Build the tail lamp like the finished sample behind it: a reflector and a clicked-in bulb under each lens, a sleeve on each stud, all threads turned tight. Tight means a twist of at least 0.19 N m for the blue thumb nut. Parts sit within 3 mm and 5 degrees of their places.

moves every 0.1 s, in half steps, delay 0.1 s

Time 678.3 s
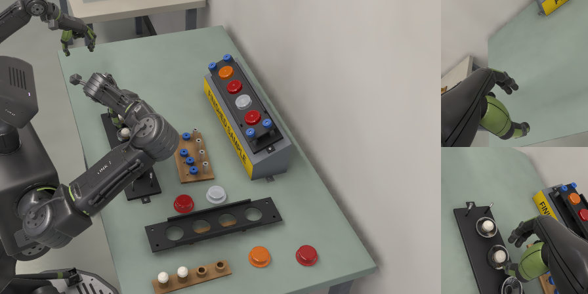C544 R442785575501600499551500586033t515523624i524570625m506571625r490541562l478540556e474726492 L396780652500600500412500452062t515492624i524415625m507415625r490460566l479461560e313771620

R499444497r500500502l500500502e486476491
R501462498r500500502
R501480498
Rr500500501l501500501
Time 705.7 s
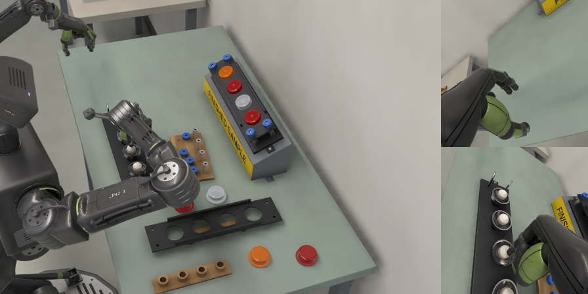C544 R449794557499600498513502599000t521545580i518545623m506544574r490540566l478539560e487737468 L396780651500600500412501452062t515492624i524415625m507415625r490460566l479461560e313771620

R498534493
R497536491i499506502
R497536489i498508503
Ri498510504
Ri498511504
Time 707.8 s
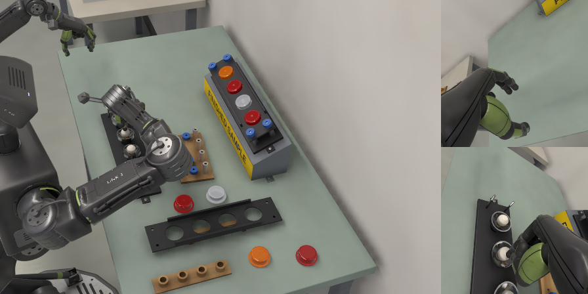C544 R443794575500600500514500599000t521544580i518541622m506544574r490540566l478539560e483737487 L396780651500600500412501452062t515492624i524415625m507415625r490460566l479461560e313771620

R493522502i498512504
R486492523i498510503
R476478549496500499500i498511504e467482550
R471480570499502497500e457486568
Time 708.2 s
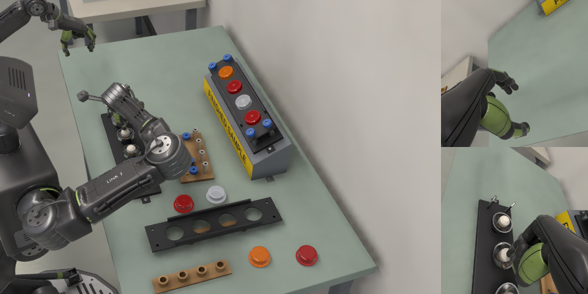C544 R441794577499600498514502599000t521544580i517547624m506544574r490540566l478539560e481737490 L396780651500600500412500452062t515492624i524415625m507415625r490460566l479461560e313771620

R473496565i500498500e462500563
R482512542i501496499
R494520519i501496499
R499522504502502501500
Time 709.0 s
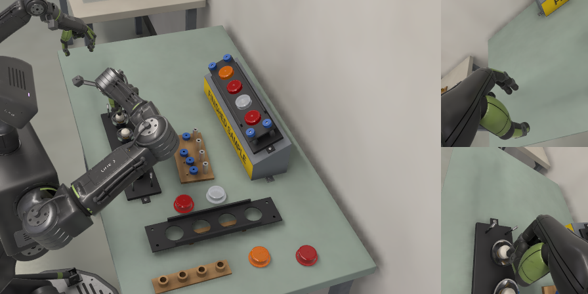C544 R436794592500600499516501599000t521544580i518543623m506544574r490540566l478539560e474737504 L396779651500600500412501453062t515492624i524415625m507415625r490460566l479461560e313771620

hold
Ri498511504
hold
R495520490i498513504
R497486491i498511504
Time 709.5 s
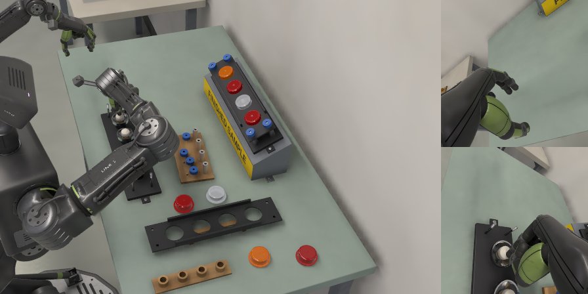C544 R436794593500600500516500599000t521544580i518542622m506544574r490540566l478539560e474738504 L396780651500600500412501452062t515492624i524415625m507415625r490460566l479461560e313771620

R500470494i498512504e493482496
R503474497i499504501
R502488494i501496499
Ri501495499
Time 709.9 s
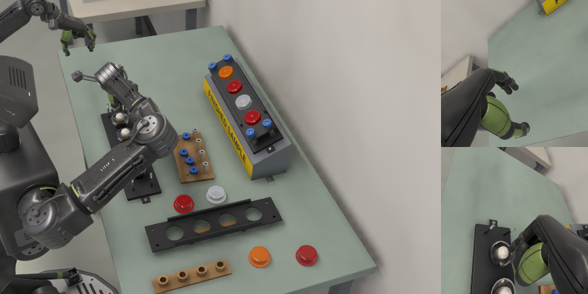C544 R436791592500600497515503599000t521544580i516552626m506544574r490540566l478539560e473735503 L396780652500600500412500452062t515492624i524415625m507415625r490460566l479461560e313771620

Ri500498499
hold
hold
Rt500500508i499509503m500500504
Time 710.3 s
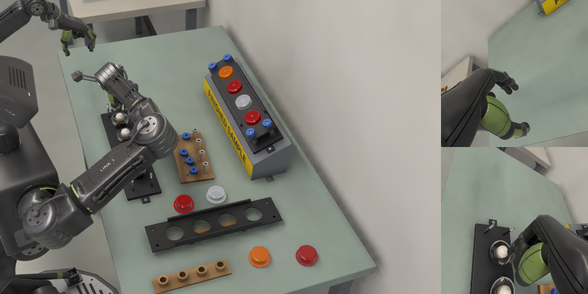C544 R436790592500600497515503599000t521544580i517548624m506544574r490540566l478539560e473735503 L396780651500600500412500452062t515492624i524415625m507415625r490460566l479461560e313771620

Rt498491529i500527505m499504522
Rt495467542i501544502m499527543
Rt495449532i504543497m500552543l501500500
Rt497456513m501554525
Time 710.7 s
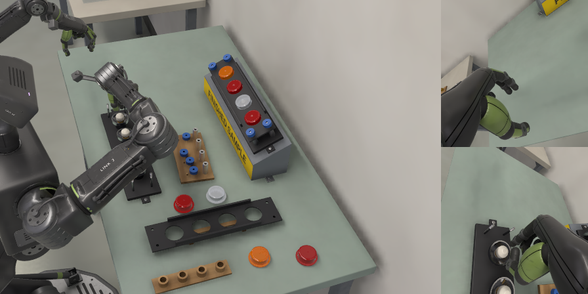C544 R436790592500600497515503599013t519535611i517576629m505550600r490540566l478539560e473735503 L396780652500600500412500452062t515492624i524415625m507415625r490460566l479461560e313771620

Rt499474499i503515496m501532506
Rt499489498i504509498m501516500
hold
hold
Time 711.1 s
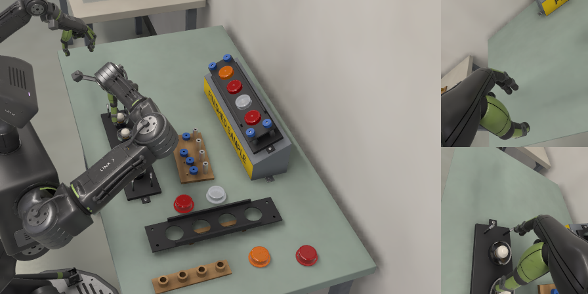C544 R436790592500600497515503599096t515489623i521603625m506603625r490540566l478539560e473735503 L396780652500600500412500452062t515492624i524415625m507415625r490460566l479461560e313771620

hold
R512496483500504500500t500509502i500494501m500495500
R528496467500508500500t500517502i500485501m500488500
R547496446503514499500i500486501m500489500
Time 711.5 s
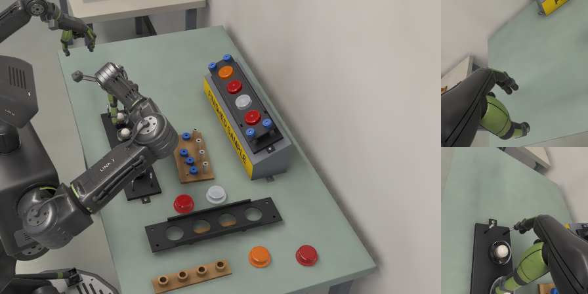C544 R438790590500600497517503598095t515493624i523601625m506603626r490540566l478539560e475734500 L396780652500600500412500452062t515492624i524415625m507415625r490460566l479461560e313771620

R561494429503520499500t500511500i500489500m500489500e531486432
R568494419502524501500t500508500i500496500m500488500e530484421
R571494418500524500500t500503500i500496500e527490416
R571494418500524500500t500503500i500496500e525498416
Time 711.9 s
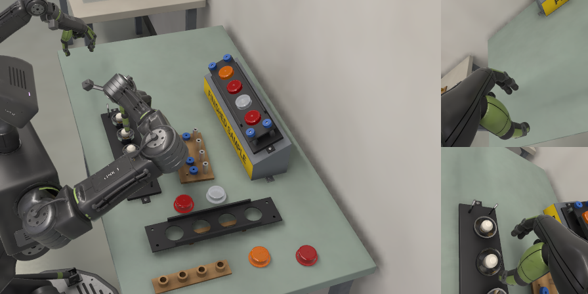C544 R451789575500600499532501595065t515508625i523588626m506587626r490540566l478539560e482732482 L396780651500600500412500452062t515492624i524415625m507415625r490460566l479461560e313771620

R571494418500524500500t500504500i500498500m500499500e520500414
R571494418501524498500t501517499i500493500m500494499r500501498l501501498e516502413
R572496416501524498500t500504500i500497500m500496500r500501500l500500499e512506411
R572496416500524500500t500495500i501500500m500501500r500500501l500500501e508510412
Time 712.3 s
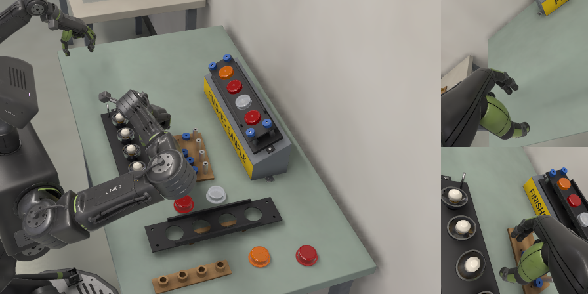C544 R465789559500600500547500588054t515515625i523583626m506583625r490540565l479539559e485733467 L396780651500600500412500452062t515492624i524415625m507415625r490460566l479461560e313771620

R571496418500524500500l500500501e501512412
R571500418500524500500i500502500
R571500418498524499500
R573504419498524499500
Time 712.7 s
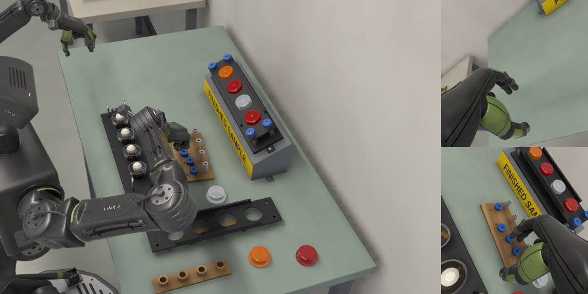C544 R480788542500600501562499578058t515510625i524583626m506584625r490540566l479539560e486736447 L396780651500600500412500452062t515492624i524415625m507415625r490460566l479461560e313771620

R571506418500524500500e487526424
R571508418500524500500e482524427
R571508418498524499500
R571508418498524499500
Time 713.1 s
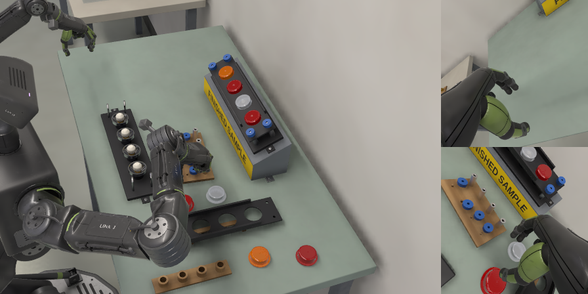C544 R496790524500600501575500566059t515510625i523583626m506584625r490540566l479539560e483742430 L396780651500600500412501453062t515492624i524415625m507415625r490460566l479461560e313771620

R572506416500524500500
R573506417500524500500
R573508419498524499500
R570508420498524499500e478522459 L501498498
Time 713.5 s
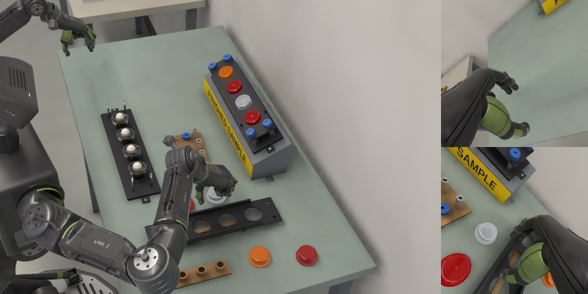C544 R511791506500600501586500551059t515510625i523583626m506584625r490540566l479539560e478750417 L396780651500600500412501452062t515492624i524415625m507415625r490460566l479461560e313771620

R571508418500524500500e476518463
R571506418501524498500
R570508420499524497500
R567508423498522499500
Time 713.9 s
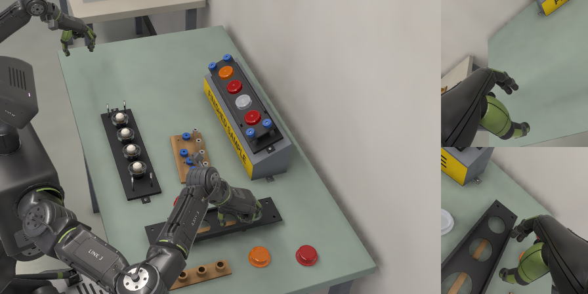C544 R527793488500600501594500535059t515510625i523583626m506584625r490540566l479539560e474755409 L396780651500600500412501452062t515492624i524415625m507415625r490460566l479461560e313771620

R563506430500520500500
R547504446500516500500
R530502466498512499500
R514500483
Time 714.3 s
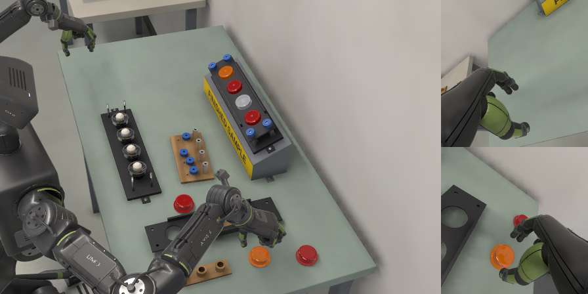C544 R540795474500600500598500521059t515510625i523583626m506584625r490540566l479539560e472758407 L396780651500600500412501452062t515492624i524415625m507415625r490460566l479461560e313771620

hold
R500498500
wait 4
R499498502
hold
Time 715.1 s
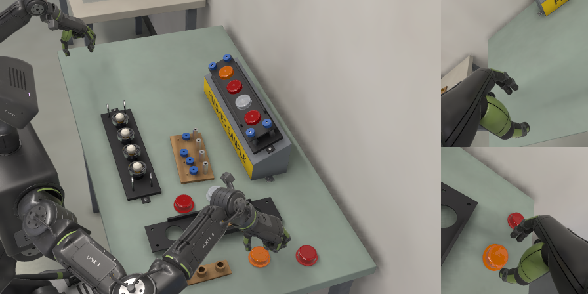C544 R541795472500600500598500518059t515510625i523583626m506584625r490540566l479539560e472758407 L396780651500600500412501452062t515492624i524415625m507415625r490460566l479461560e313771620

hold
hold
R497512501
R494526504502500501500
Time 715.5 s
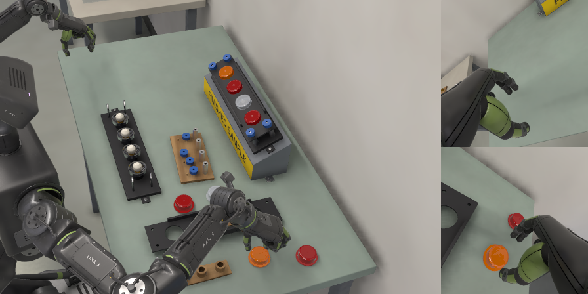C544 R541795472500600500598500518059t515510625i523583626m506584625r490540566l479539560e472758407 L396780651500600500412501452062t515492624i524415625m507415625r490460566l479461560e313771620

R494538504
R497540503
R499534502
R500524500t500506500i500494500m500494500
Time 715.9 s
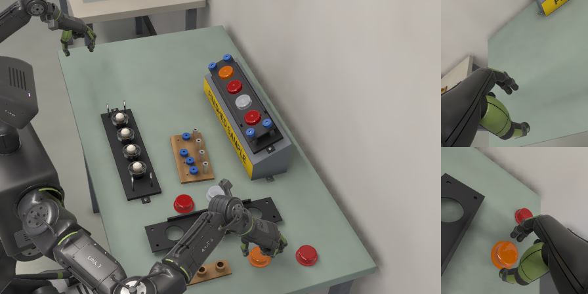C544 R540803473500600500598500518059t515510625i523583626m506584625r490540566l479539560e472760406 L396780651500600500412501452062t515492624i524415625m507415625r490460566l479461560e313771620

R500516500t500512500i500488500m500488500
Ri500489500m500488500
Rt500502500i500499500m500499500
Rt500506498i500498499m500499499r500500498l500500499
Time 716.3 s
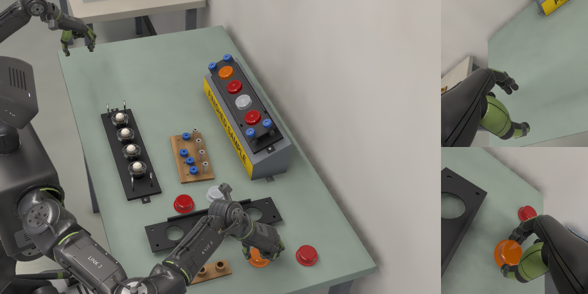C544 R540806473500600500598500518044t515516625i524575626m506575626r490540566l479539560e472761406 L396780651500600500412501452062t515492624i524415625m507415625r490460566l479461560e313771620

Rt501513497i499496498m500497498r500500497l501500497
R500500500t501514497i499494498m500494498r500500497
R498496499t501514498i499492499m500492498r500500497l501501497
R494478506t501513498r500500497e499486502
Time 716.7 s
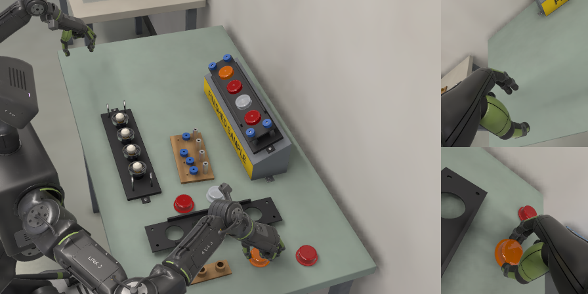C544 R540806473500600500598500518042t515519624i523575625m506575625r490540563l479540556e472761406 L396780651500600500412500452062t515492624i524415625m507415625r490460566l479461560e313771620

R486458517501498498500r500500497l500500498
R465448541501492498500r500500497l500500498
R444452562500488500500
R433464575500486500500r500501497l500501498
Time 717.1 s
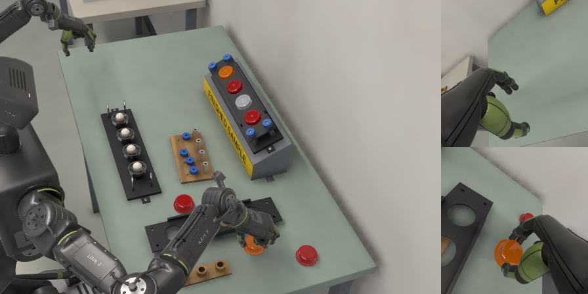C544 R535798479501600501598499522041t515519624i524575625m506575625r490540560l479540554e472758407 L396780651500600500412501452062t515492624i524415625m507415625r490460566l479461560e313771620

R430478580500486500500
R427488581499486502500e522468537
R427490581499486502500r499501499l500501498e524464543
R427490583500484500500e524466548
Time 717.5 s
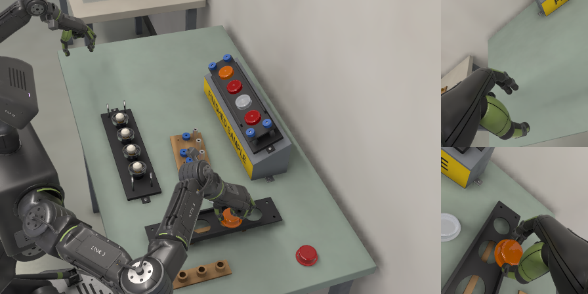C544 R520794497500600500595500532041t515519624i524575625m506575625r490541557l478541552e476752413 L396780651500600500412501452062t515492624i524415625m507415625r490460566l479461560e313771620

R427492583500484500500e526470555
R429492582502486501500r500502499e524466562
R430492580502486501500e522464568
R428490580502486501500e519464576
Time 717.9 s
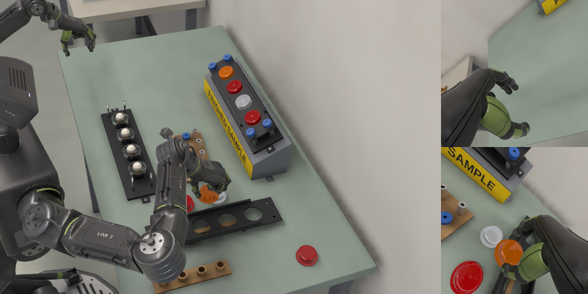C544 R504792515501600500591499542041t515519624i524575625m506575625r490543556l478542551e482745425 L396780651500600500412500452062t515492624i524415625m507415625r490460566l479461560e313771620

R427490581499484502500e517464583
R427492581499484502500e512464586
R428492580502486501500e507468588
R428490580502486501500e502472591
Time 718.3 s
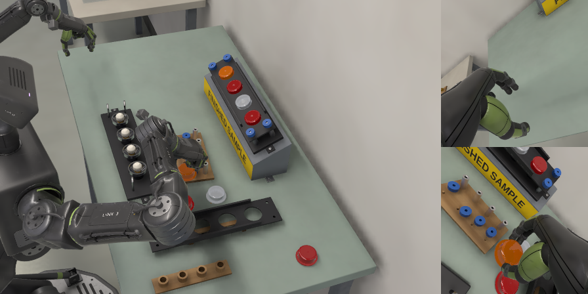C544 R488790533500600500585500552041t515519624i524575625m506575625r490543556l478542551e485737443 L396780651500600500412500452062t515492624i524415625m507415625r490460566l479461560e313771620

R428492580502486501500e495474593
R428492580502484501500e489476593
R428490580500484500500
R428490580500486500500
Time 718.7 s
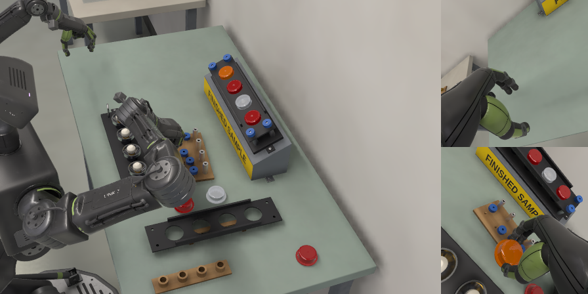C544 R472789551500600500579500561041t515519624i524575625m506575625r490543556l478542551e484731463 L396780651500600500412500452062t515492624i524415625m507415625r490460566l479461560e313771620

R428492580502486501500
R428492580502486501500e469488589
R428492580502486501500e461490588
R426492579502484501500e458496585
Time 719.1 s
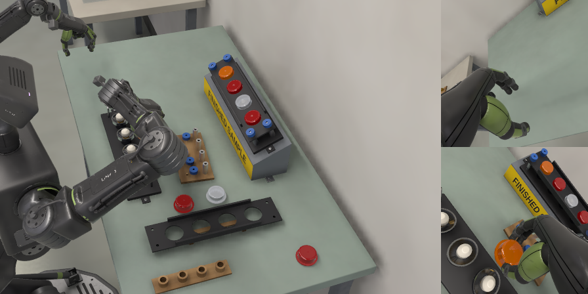C544 R455787571500600500571500570041t515519624i524575625m506575625r490543556l478542551e477727488 L396780651500600500412500452062t515492624i524415625m507415625r490460566l479461560e313771620

R427494577502484501500e454502582
R432492574502486501500e459518581
R438494568500488500500e464532577
R452496552502490501500
